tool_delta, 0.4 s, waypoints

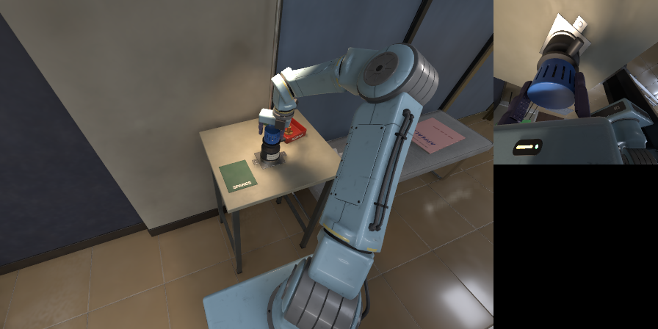R 119 551 632, 0 100 0, 95 0 -32, 66. Base. Camera 680, 0 75 67, 100 0 0

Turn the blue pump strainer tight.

R500500500500500500460 B500500500
